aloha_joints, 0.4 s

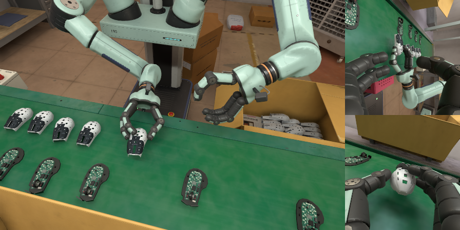R joints 0 91 35 95 29 -100 54, 741 149 63, 98 18 -10, 20 -96 19, 42, tips 0 -35 177, 15 20 175, -15 39 178. L joints 13 44 -28 83 41 90 9, 692 331 185, 39 -79 -47, 4 -49 87, 54, tips 0 39 163, 15 -37 165, -15 -38 165. Torso joints 466. Camera 1076 322 582, -64 -12 -76, -22 98 2
[0.234, 0.772, -0.482, 1.457, 0.715, 1.568, 0.160, 0.35, 0.000, 0.039, 0.163, 0.015, -0.037, 0.165, -0.015, -0.038, 0.165, 0.005, 1.583, 0.612, 1.653, 0.507, -1.746, 0.945, 0.27, 0.000, -0.035, 0.177, 0.015, 0.020, 0.175, -0.015, 0.039, 0.178, 0.466]

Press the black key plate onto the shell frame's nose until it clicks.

[0.201, 0.687, -0.545, 1.507, 0.702, 1.468, 0.177, 0.36, 0.000, 0.039, 0.163, 0.015, -0.037, 0.164, -0.015, -0.037, 0.164, -0.003, 1.636, 0.575, 1.570, 0.465, -1.692, 0.958, 0.18, 0.000, -0.021, 0.174, 0.015, 0.020, 0.175, -0.015, 0.017, 0.173, 0.466]
